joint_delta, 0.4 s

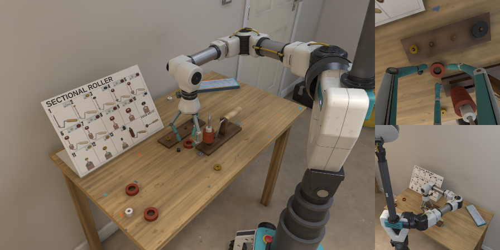R joints 87 46 -89 105 -97 87 41, 490 -138 817, 0 0 -100, -95 -32 0, 62, tips 0 -38 199, 32 19 199, -32 18 199. Torso joints 286. Base. Camera 240 731 1555, 23 -77 -59, -96 -29 1

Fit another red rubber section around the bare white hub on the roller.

R481500493497480479499501t500500500i500500500m500500500 B500500500
